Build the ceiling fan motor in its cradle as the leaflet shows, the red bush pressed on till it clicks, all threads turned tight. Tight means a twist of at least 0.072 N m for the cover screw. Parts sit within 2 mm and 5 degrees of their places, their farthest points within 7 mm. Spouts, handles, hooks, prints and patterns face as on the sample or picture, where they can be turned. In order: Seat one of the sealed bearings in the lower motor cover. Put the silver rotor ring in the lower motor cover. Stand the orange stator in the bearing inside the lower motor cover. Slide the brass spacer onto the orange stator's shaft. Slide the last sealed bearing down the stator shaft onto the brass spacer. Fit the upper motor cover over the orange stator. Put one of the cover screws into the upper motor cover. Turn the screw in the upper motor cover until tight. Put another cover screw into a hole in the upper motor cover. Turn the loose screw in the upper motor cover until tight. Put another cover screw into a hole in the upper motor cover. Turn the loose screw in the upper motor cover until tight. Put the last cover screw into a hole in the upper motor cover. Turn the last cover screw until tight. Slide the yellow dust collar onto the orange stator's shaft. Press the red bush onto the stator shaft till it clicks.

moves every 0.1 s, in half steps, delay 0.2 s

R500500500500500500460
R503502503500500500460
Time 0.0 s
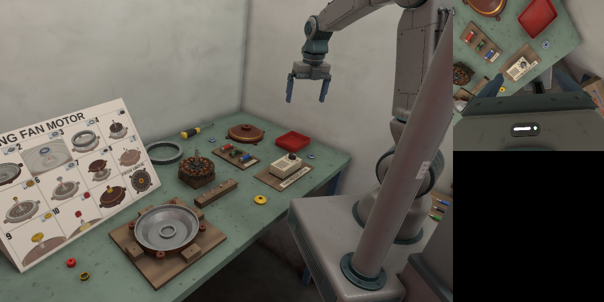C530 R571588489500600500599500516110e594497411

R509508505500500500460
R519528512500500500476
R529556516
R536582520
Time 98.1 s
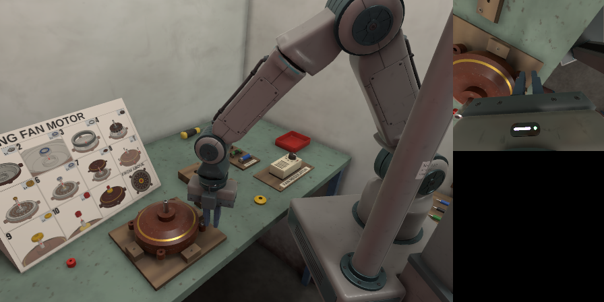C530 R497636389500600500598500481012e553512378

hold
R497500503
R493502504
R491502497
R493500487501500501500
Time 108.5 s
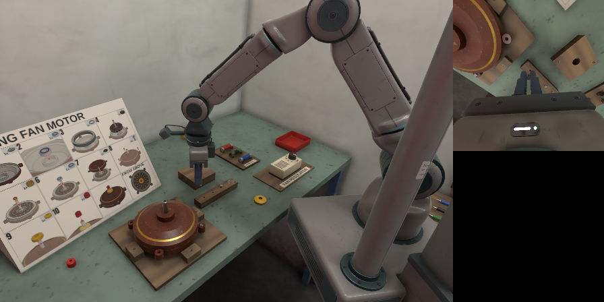C530 R483627421500600500487500599008e552515410

R422482432500478500500
R420486430499478501500
R419490432499478501500
R420498430500478500500
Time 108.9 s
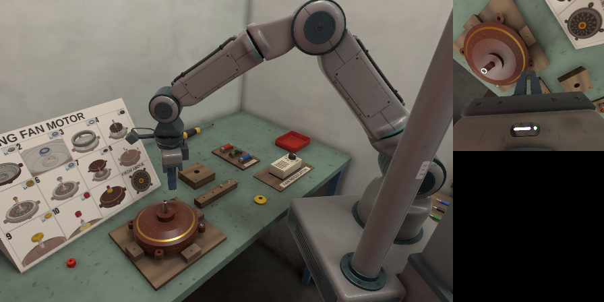C530 R465622406500600500469500595008e542522405

R420506430500478500500
R430522440500482500500
R445534454499488501500
R467538471500494503500
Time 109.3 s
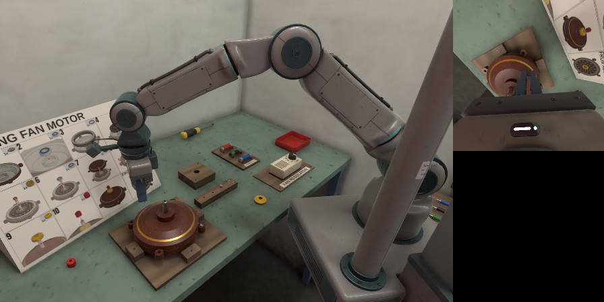C530 R449623392501600500456500590008e530535399

R485530486
R497516497
hold
hold
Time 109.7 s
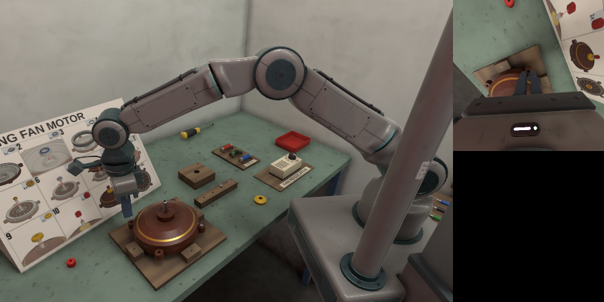C530 R444629388500600500453500588008e526541397

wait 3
R501504499500498500500
R500508497
R500510497
R499510499
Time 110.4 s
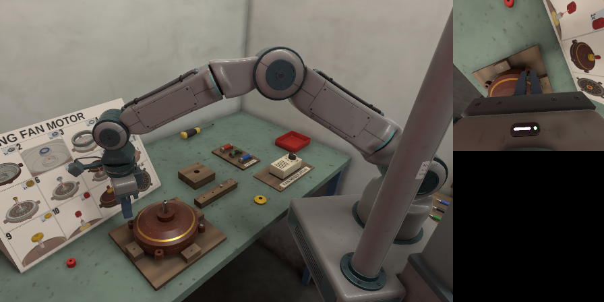C530 R444630388500600500453500588008e526541397

R500510500
R500510500
R500510500
R500510500
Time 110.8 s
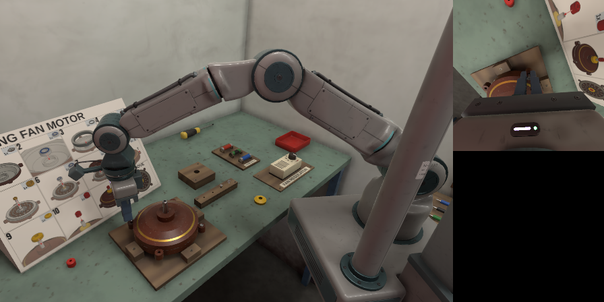C530 R444632388500600500453500588008e525542397

R500510500
R501510499
R501510499
R500508500
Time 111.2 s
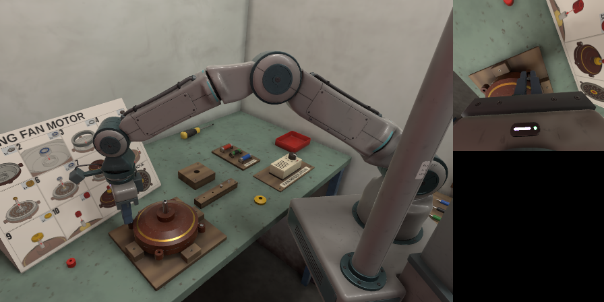C530 R444634388500600500453500588008e525543397

R500500500
hold
hold
hold
hold
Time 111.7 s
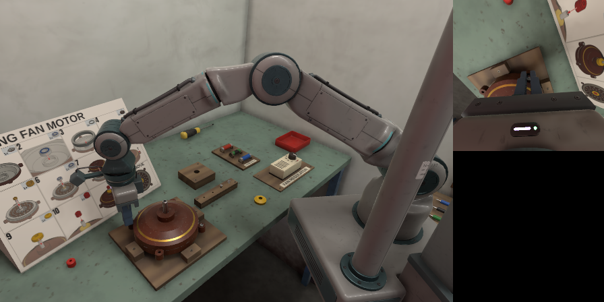C530 R444635388500600500453500588007e525543397

hold
R500500500500504500500
R500500500500524500500
R500500503500552500500
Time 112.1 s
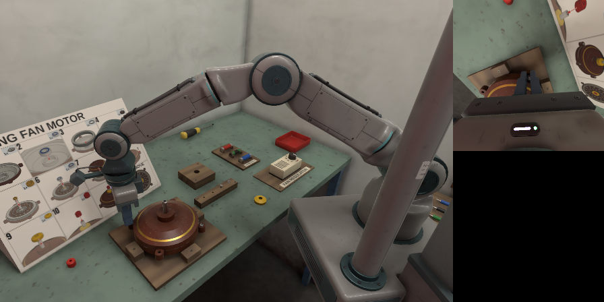C530 R444635388500600500453500588007e525543397

R500500503500578500500
R500500506499594499500
R500500506499598499500
R502500507501590499500
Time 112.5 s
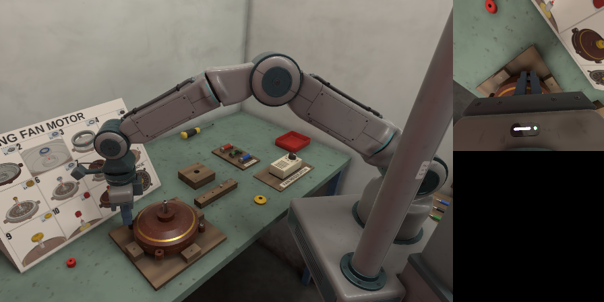C530 R444635388500600500491500600007e525543394

R502500504501558499500
hold
R500500500500504500500
hold
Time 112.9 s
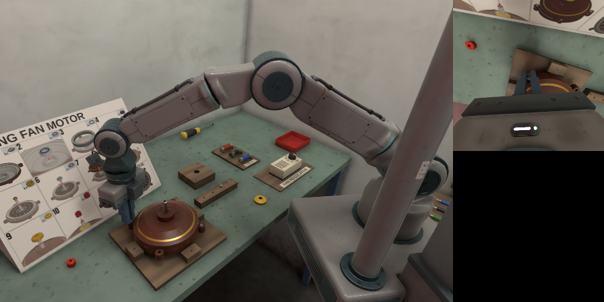C530 R444635389500600500542500591007e525543391

hold
R500500500500500500510
R500500500500500500505
hold
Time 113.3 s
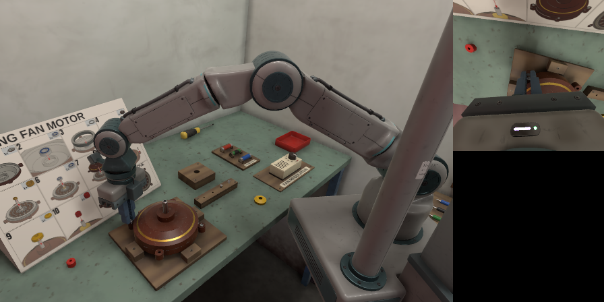C530 R444635389500600500542500591009e525543391

hold
R501498501500502500500
R497500503500510500500
R492500506500522500500
R490502507500544500500
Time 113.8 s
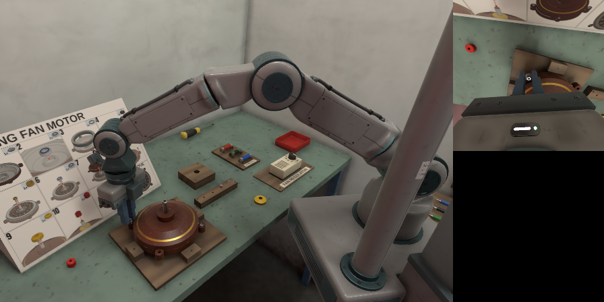C530 R444635389500600500543500590012e524543391

R490500510500564500500
R490500505500576500500
R489500503500580500500
R490500502500582500500
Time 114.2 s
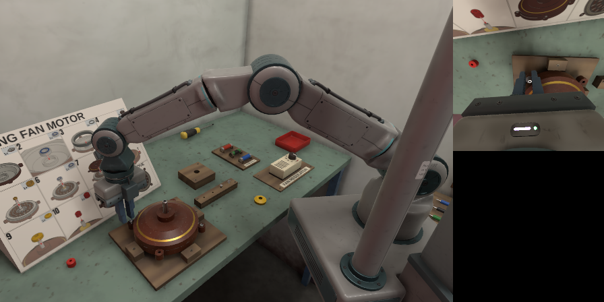C530 R442635391500600500566500575012e524545390

R492500503500582500500
R495500506501578499500
R497502506501572499500
R502500504500560500500
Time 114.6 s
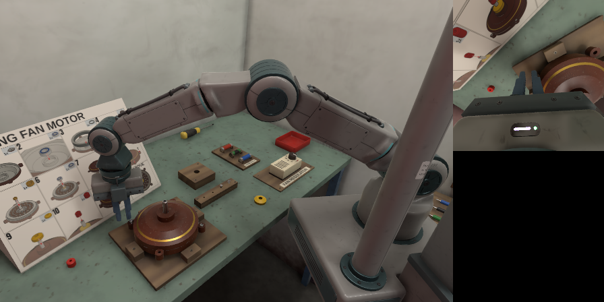C530 R440635391500600500598500520012e522548386

R504500504500546500500
R503498506500526500500
R501500501
hold
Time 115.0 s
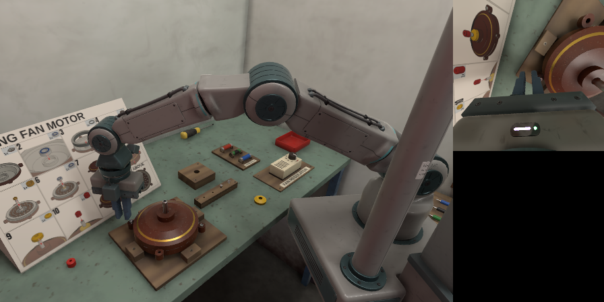C530 R440636392500600500598500482012e522548385

hold
hold
R499500483
R498502468
R502502469
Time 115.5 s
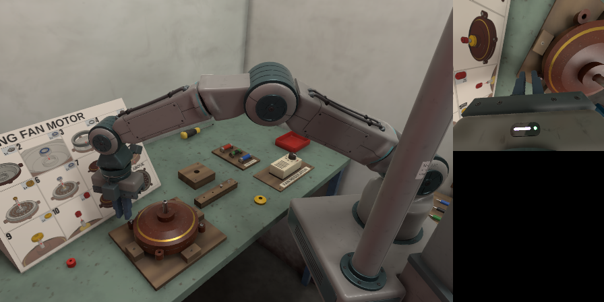C530 R440636392500600500598500480012e522548384

R507500487501500501500
R509498505
R508498515
R509498522
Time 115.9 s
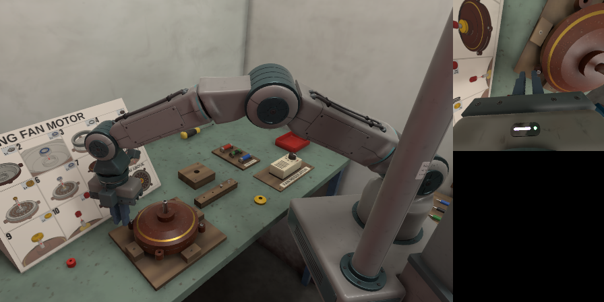C530 R440636387499600500598501480012e523547382

R509498525
R503498520
R499498510
R494498492
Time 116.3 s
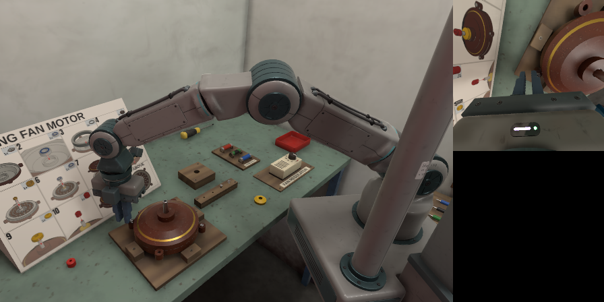C530 R441636391499600500598501480012e523546384

R492500473
R499502472
R505500486
R509498505
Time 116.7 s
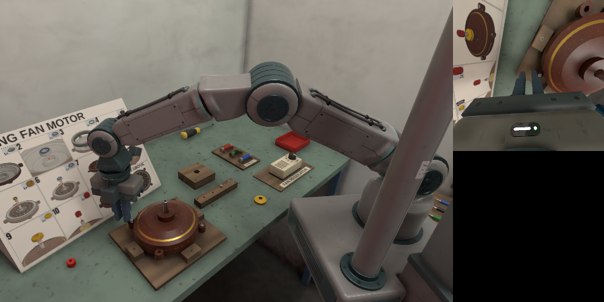C530 R440636388499600500598501480012e523548382

R508498515
R509498525
R509498525
R503498520
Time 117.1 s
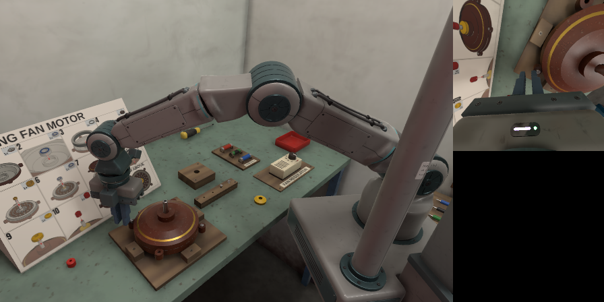C530 R441636389499600500598501480012e523546383

R497498509
R494498492
R494500475
R501500473
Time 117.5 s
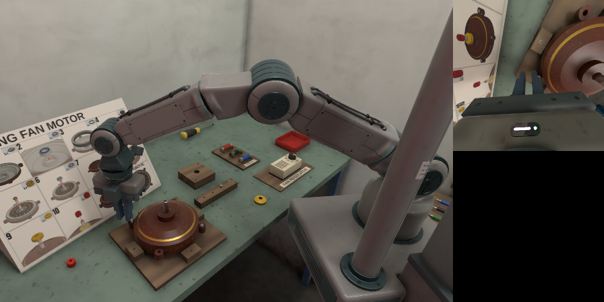C530 R440636392499600500598501480012e523547384

R505500486
R507498504
R508500515
R508500524
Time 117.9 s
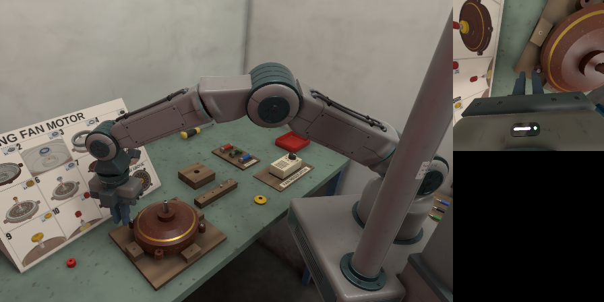C530 R440636388499600500598501480012e523547382

R509500525
R503500520
R497500509
R493500490
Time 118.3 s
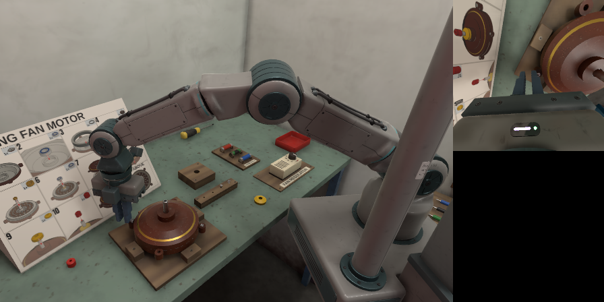C530 R441636391499600500598501480012e523546384

R492500473
R501500473
R507498487
R507498504
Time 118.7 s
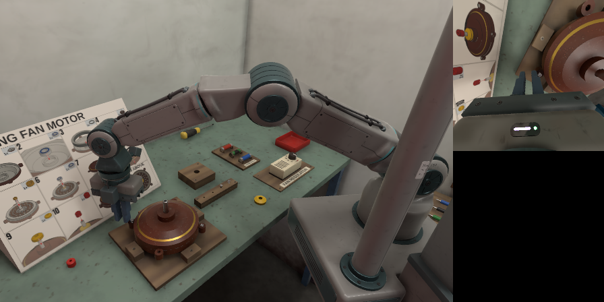C530 R440636388500600500598500480012e523548382

R508500515
R509500525
R509500525
R503498520
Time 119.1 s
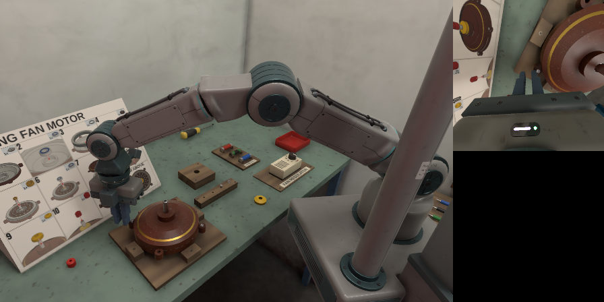C530 R441636389499600500598501480012e523546383

R498498511
hold
hold
hold
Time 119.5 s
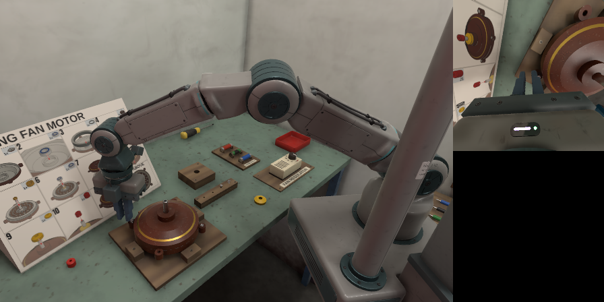C530 R441636392499600500598501480012e523547384

hold
R498502490499504499500
R498502479499506499500
R501500479
R505498489500502500500
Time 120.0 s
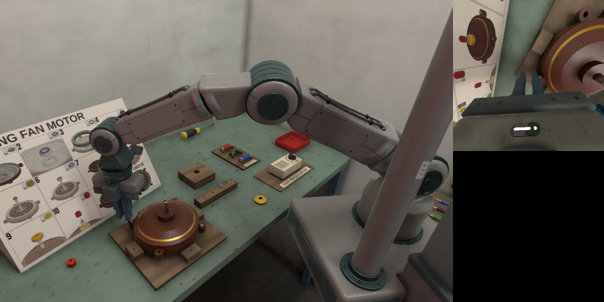C530 R440636391500600500598500479012e522548384

R507498504
R507500513
R509500522
R509500525
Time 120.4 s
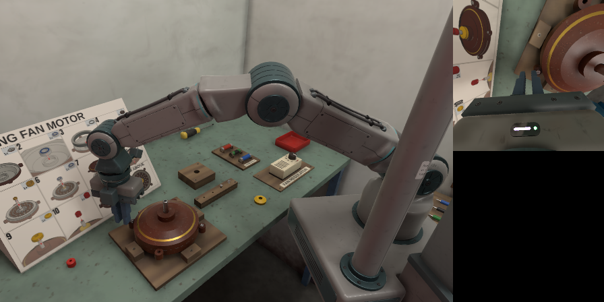C530 R441636389500600499597500477012e523547383

R505500521
R499498510
R495498490
R494500475
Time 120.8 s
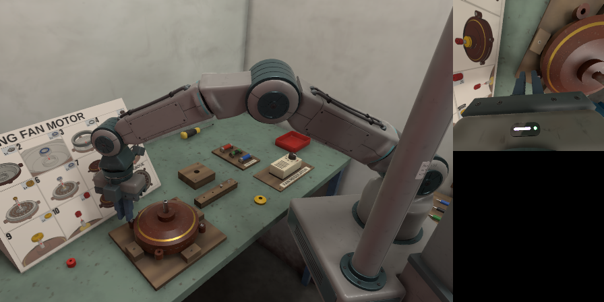C530 R441636392500600499597500477012e523547385

R498502473
R504500487
R507498504
R508498515
